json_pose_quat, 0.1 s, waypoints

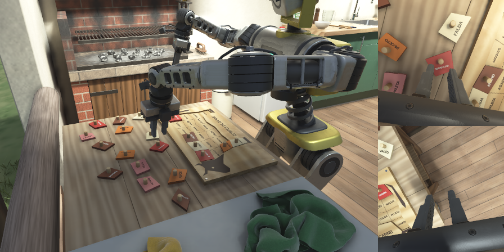R 315 -422 171, 24 -4 -97, -15 -99 0, 25. L 477 -23 68, 5 -24 -97, -98 -22 1, 25. Base. Camera 613 746 498, -26 -84 -47, -95 30 0
{"right": {"position": [0.315, -0.422, 0.171], "rotation": [0.011, 0.990, -0.072, 0.122], "gripper": 0.025}, "left": {"position": [0.477, -0.023, 0.068], "rotation": [0.081, 0.774, -0.620, 0.096], "gripper": 0.025}, "base": [0.000, 0.000, 0.000]}

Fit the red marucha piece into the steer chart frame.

{"left": {"position": [0.479, -0.032, 0.032], "rotation": [0.081, 0.775, -0.620, 0.096]}}
